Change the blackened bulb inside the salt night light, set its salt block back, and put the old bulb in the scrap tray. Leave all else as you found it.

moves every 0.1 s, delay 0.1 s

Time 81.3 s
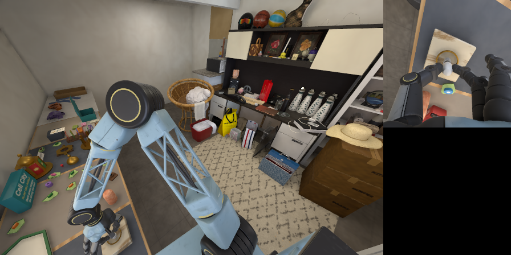C536 R398701303500600499438499422018t500479675i530595676m500520678r470598675e463539329

R500500501500552500500
R500500502500553499500
R500500502501553499500
R500500502501553499500
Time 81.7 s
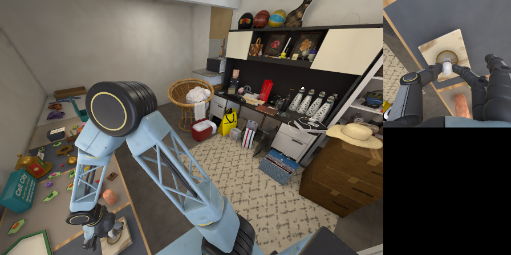C536 R398701303500600499401500488018t500479675i530595676m500520678r470598675e460536317

R501500502501553500500
R501500502500553500500e496496478
R501500502500554500500
R501500502501555499500
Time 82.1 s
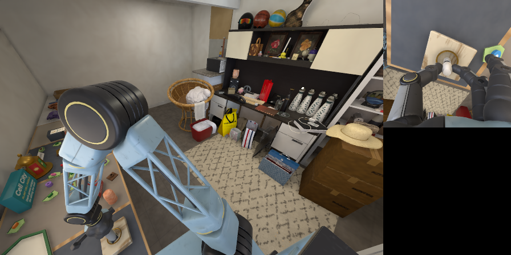C536 R398701303500600500423500564018t500478676i530595676m500520678r470598675e458534307

R502500501501556499500
R502500501500556500500
R502500501500556500500e496500478
R502500501501556499500
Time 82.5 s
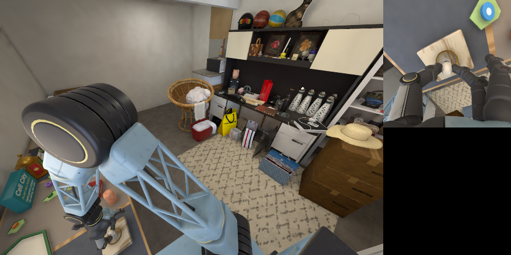C536 R398701303499600500497500600018t500478676i530595676m500519678r470598675e456533295

R502500500501556499500
R502500500500556500500
R501500500500555500500
R501500500500554499500
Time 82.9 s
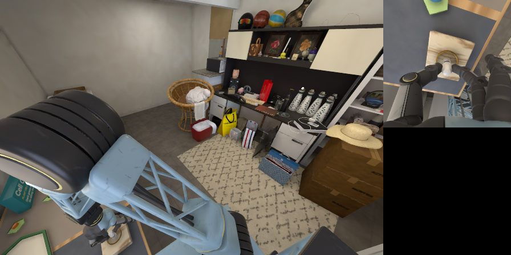C536 R398701304500600500573501568018t500478676i530595676m500519678r470598675e454533285

R501500499501550499500
R501500500501543500500
R500500500500534500500e498503486
R500500500500524500500
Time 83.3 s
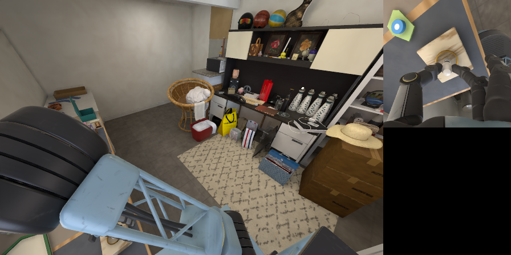C536 R398702304500600500600500499018t500478676i530595676m500519678r470598675e452535274

R500500500500515500500
hold
R500499500500501500500
hold
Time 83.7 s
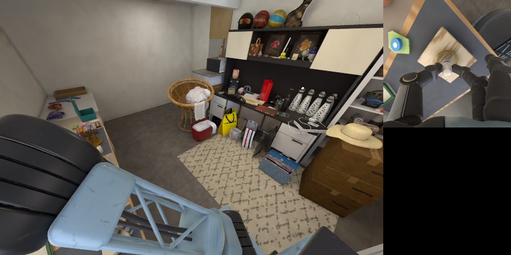C536 R398701304500600500597500474018t500478676i530595676m500519678r470598675e451535271

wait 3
R500499499
hold
hold
R500499499500499500500t500508497m500488496
R500499499500498500500t500501500m500499500
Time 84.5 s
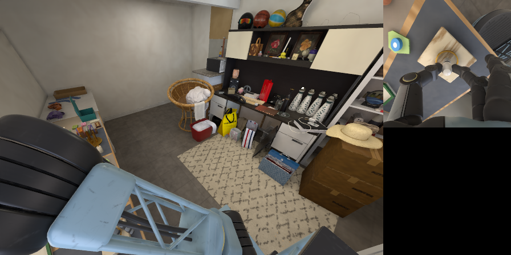C536 R398701303500600500597500474018t500478676i530595676m500519678r470598675e451535271

R500499499500498500500t500499500m500501500
R500499500500498500500
R500500500500497500500t500499500
R500500500500495500500m500500499
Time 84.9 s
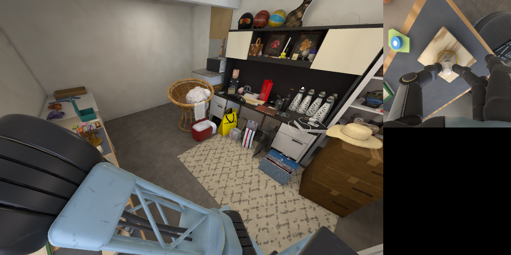C536 R398701303500600500597500477022t500476676i530595676m500522678r470598675e452535271

R501500500500486500500t500495499m500504499
R501500500500474500500t500494500i500514492m500506500r500513492
R500500500500461500500i500520488r500520488
R500499500500452500500t500498500i500520487m500502500r500520487
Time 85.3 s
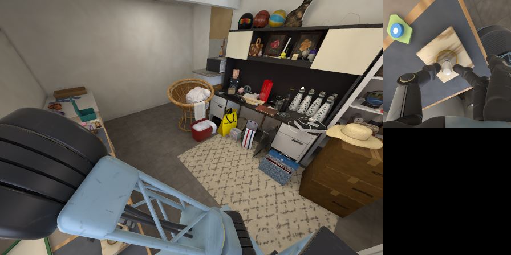C536 R398701303500600500600500507030t500472676i530602673m500526678r470605672e452535274

R500499500499447500500i500514490r500512490
R501499500499445500500i500510493r500506495
R500500501499445500500i500507495r500505496
R500500500499445500500i500504497
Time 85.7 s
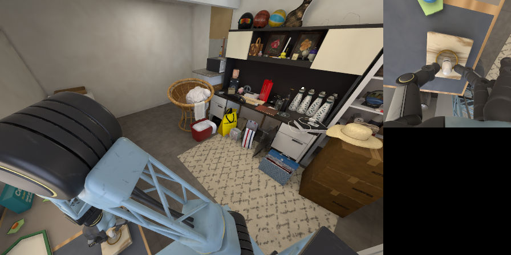C536 R398701303500600500564500577032t500471676i530622659m500527678r470619662e454533284

R500500500499445501500i500502498r500504496
R501500500500445501500
R501500500500445500500r500504496
R500500500499445500500i500503498r500503497
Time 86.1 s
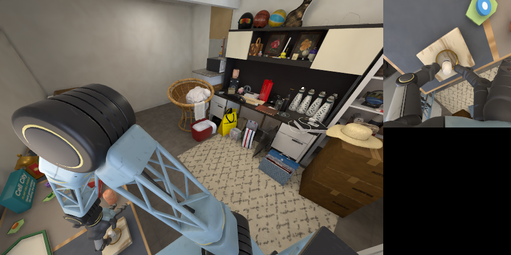C536 R398701303500600501485499599032t500471676i530623659m500527678r470621661e456533294

R500500501499445500500
R501500501499445500500i500502498
R500500500500446500500r500503497
R500500500500447500500
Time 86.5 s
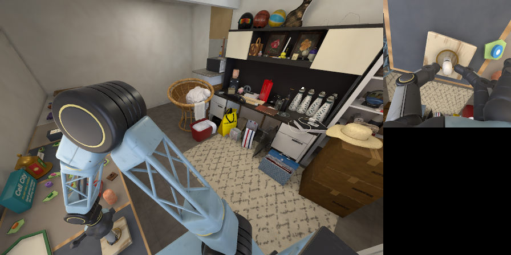C536 R398701304500600500416500554032t500471676i530625656m500527678r470620661e458533305

R501499500499448500500r500503497
R501499501499448500500r500503497
R500500501500448500500r500506494
R500501500500448500500r500507494
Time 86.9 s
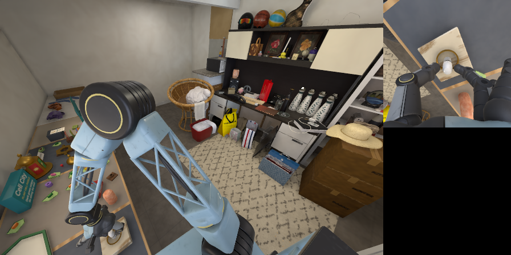C536 R398701304500600500403500477032t500471676i530625656m500527678r470618663e460535315

R500500500499448500500e505510531
R500500500499449500500r500505496
R500500500500450500500r500502498
R500500500500451500500r500501499
